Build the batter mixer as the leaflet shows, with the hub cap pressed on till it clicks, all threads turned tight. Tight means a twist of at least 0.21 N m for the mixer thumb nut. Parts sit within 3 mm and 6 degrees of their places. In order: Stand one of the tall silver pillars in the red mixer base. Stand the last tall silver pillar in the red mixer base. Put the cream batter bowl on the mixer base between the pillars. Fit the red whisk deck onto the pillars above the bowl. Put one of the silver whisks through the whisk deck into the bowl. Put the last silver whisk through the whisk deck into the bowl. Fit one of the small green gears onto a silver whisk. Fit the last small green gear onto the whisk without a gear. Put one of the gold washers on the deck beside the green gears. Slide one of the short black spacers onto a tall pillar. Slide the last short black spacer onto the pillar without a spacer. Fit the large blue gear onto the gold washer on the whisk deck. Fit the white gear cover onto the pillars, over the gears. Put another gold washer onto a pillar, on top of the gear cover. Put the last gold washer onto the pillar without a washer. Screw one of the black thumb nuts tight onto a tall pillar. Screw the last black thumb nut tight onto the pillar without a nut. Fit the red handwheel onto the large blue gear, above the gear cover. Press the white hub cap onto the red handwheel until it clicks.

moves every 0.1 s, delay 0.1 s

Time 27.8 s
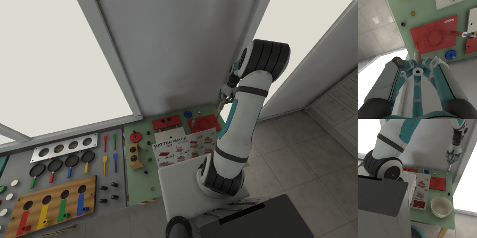C556 R582676405500600500441500581018t500483646i516495647m510514647r490514646l486496647e555552328

hold
hold
R500500499
R501503499
R501505499
R500505500500499501500
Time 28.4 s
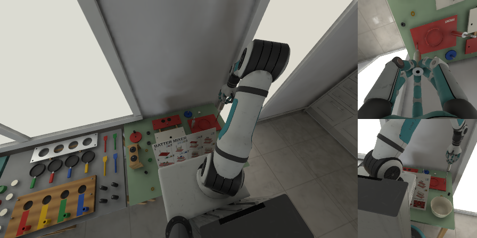C556 R582677405500600500441500581018t500483646i516495647m510514647r490514646l486496647e556552329

R500504499l518505489
R500504499
R500505499
R500505499
R500504499
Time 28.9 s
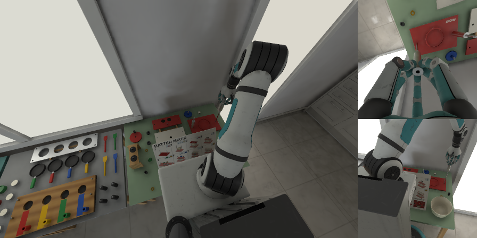C556 R582680406499600500441499580018t500483646i516495647m510514647r490514646l486496647e556554330

R500504499m490483488
R500505499
R500505498
R500504499
R500504499
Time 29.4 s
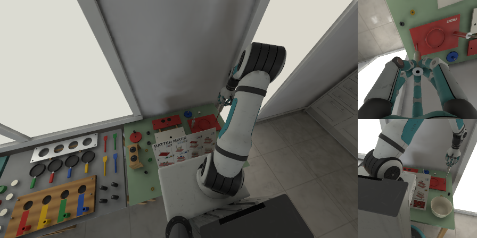C556 R582683406499600500441500580018t500483646i516495647m510514646r490514646l486496647e557555332

R499504499
R499505498
R500505498
R500505499
R500504499
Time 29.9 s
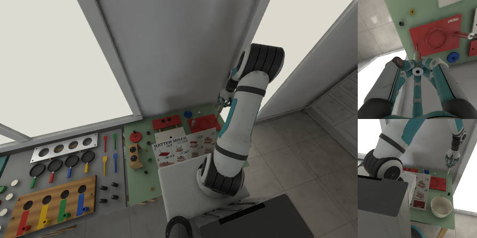C556 R582686405499600500441500580018t500483646i516495647m510514646r490514646l486496647e557557333

R500504499
R500503499
hold
hold
R500507499i482508488
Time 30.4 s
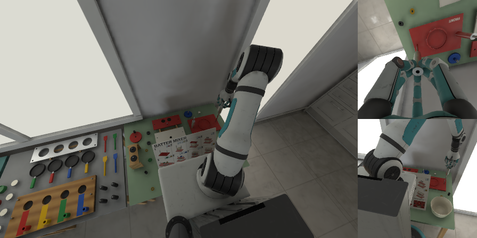C556 R582688406499600500441499580018t500483646i516495647m510514646r490514646l486496647e557558334

R500517499
R500528499
R500534499
R499538498
R499538499
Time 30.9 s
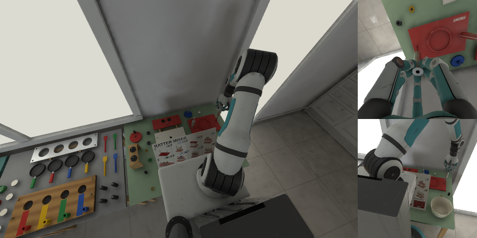C556 R582702406499600500441500580018t500483646i516495647m510514646r490514646l486496647e560566340

R500537499
R500536499
R500529498
R500520499
R500509499
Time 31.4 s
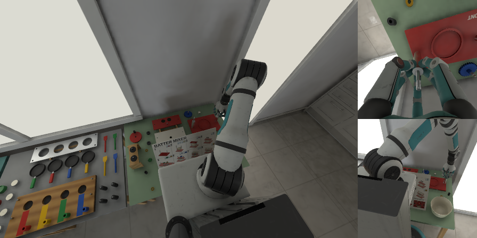C556 R582720405499600500441500580018t500483646i517495647m510514646r490514646l486496647e562578346

hold
hold
Rt500509495i486506492m492487492r508489492l513504493
Rt500503499i495502498m497495498r503496498l505501498
Rt500499500i501500500m500501500r500501500l499500500
R500499499
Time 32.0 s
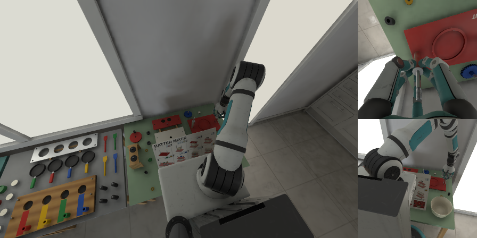C556 R582722406499600500441499580020t500482647i518494647m511515647r490514647l485495647e562578347

Rt500499499m500500499r500500499
Ri500500499m501500499r499500499l499500499
Rt500497500i502499500m502502500r498502500l497499500
R500498499t500494500i506498500m504505500r496505500l492497500
R500495499t500495500i506498500l493497500
R499492499i503499500m502503500r498503500
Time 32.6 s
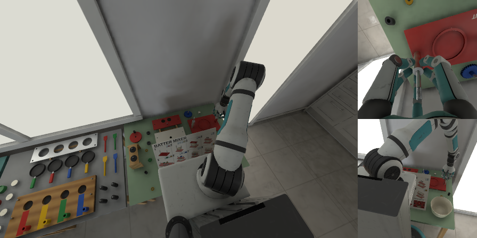C556 R582721406499600500441499580031t500476646i523493647m514519646r486519646l478493647e562578346

R499489499m500501500l498499500
R499489499500500499500
R500493499
hold
hold
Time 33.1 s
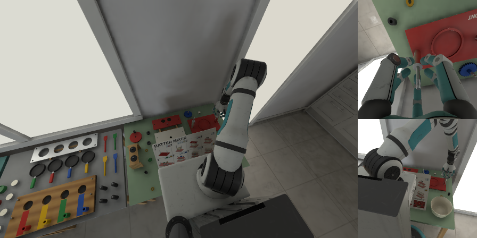C556 R582717406500600500441500580033t500475646i523492647m514520647r486520646l476492647e561575345

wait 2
Rt500495502i505499502m503504502r497504502l496499502
Rt500472506i527491505m517523506r483523506l473491505
Rt500440501i560481500m537550500r463551500l440481500
Rt500425486i574476486m544560488r456560489l426476486
Rt500438477i565479476m540555476r460555476l435479476
Rt500463478
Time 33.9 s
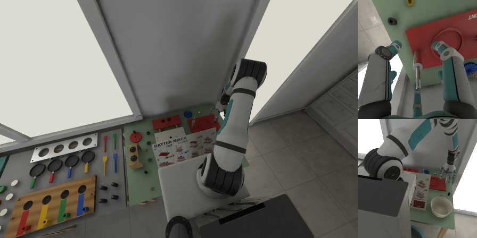C556 R582718406500600500441500580158t500408644i586472646m552572647r448572647l414472646e561575345

Rt500486489i517494487
Rt500491493
Rt500494494
Rt500498497i501500499
hold
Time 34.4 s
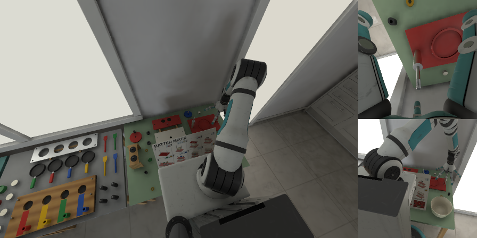C556 R582717406500600500441500580158t500384628i612463629m569596629r431595629l387464629e561575345

R500494497t500503502i496501502m498497502r502497502l504501502
R500486494t500507506i492503505m495493505r505494505l508502505
R502481485500502500500t500510508i490503506m494491506r507491506l511503506
R505481473500504500500t500511509i490503507m493491507r507491507l511504507
R507486460500505500500t500509508i495502504m494492507r504494505l507502505
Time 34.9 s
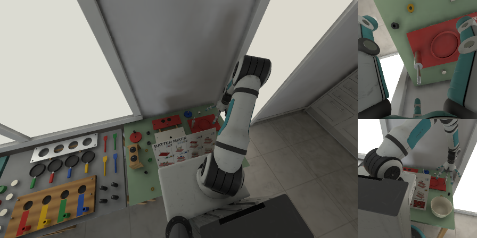C556 R583711400500600500443500582158t500393635i602467635m563587635r437587635l398467635e561568340

R508492450500506500500t500503503i495502504m498497503l504502504
R509496445500506500500t500503502i496501503m498497503r502497503l504501503
R510497444500507500500t500504501i493502504m496495503r504495503l505502503
R510497444500507500500t500502501i499500501m499498501r501499501l502501501
R510498444499507500500i500500501r501499501
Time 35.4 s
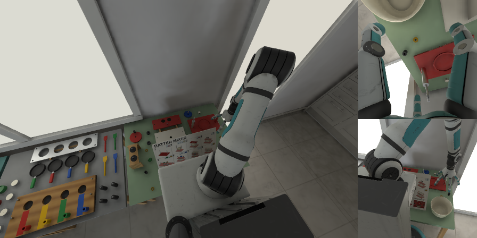C556 R588709372500600501453499588158t500400640i595469641m558580641r441581640l405469640e566556329

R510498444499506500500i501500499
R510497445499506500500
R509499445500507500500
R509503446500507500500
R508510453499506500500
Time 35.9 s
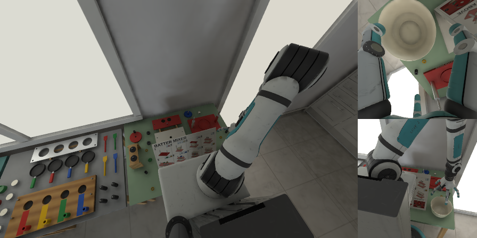C556 R593709343499600501464499593158t500399640i595469640m559581640r441581640l404469640e572550317

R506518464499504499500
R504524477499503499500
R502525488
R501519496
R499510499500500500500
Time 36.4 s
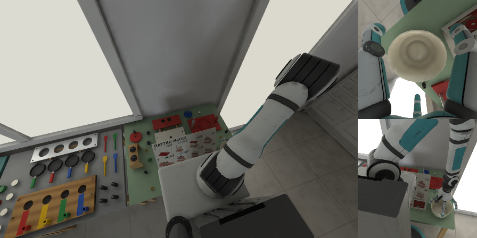C556 R595720332500600500469500595158t500399640i596469640m559581640r441581640l404469640e581557318

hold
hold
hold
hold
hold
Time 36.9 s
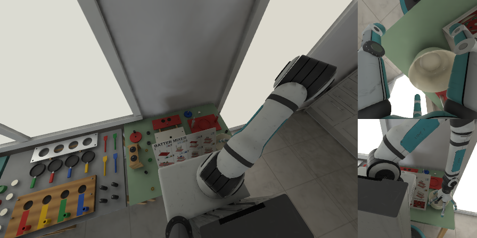C556 R595721332500600500469500595158t500399640i596469640m559581640r441581640l404469640e582558319

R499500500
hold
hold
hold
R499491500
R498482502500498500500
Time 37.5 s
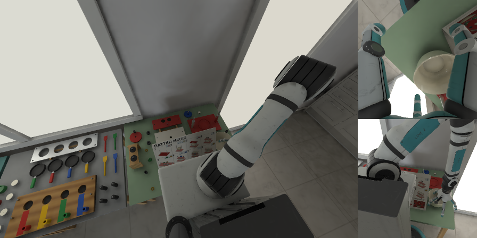C556 R595721332500600500469500595158t500399640i596469640m559581640r441581640l404469640e581557318

R494479508500493500500
R490482513500488500500
R487488519500485500500
R485494522500483500500
R484499523500481500500
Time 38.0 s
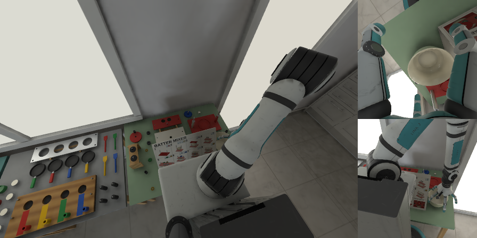C556 R591712339500600500452500588158t500399640i596469640m559581640r441581640l404469640e572551319

R484503522500481500500
R485508520500483500500
R487512518501485501500
R491516512501490501500
R496518506500495500500
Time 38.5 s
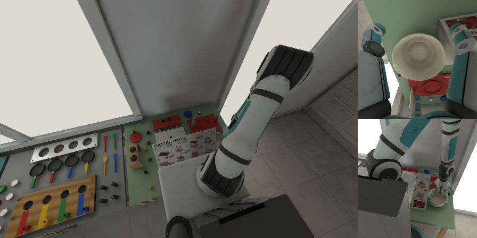C556 R583716350500600500427500569158t500399640i596469640m559581640r441581640l404469640e569556327

R499513501
R500505500
R500500499501500500500
hold
hold
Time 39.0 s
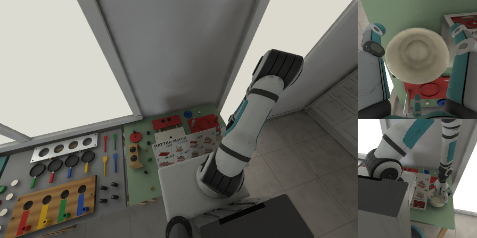C556 R583721351500600500425500567158t500399640i596469640m559581640r441581640l404469640e570559329

hold
R500507498
R500514497
R500519498
R500519499
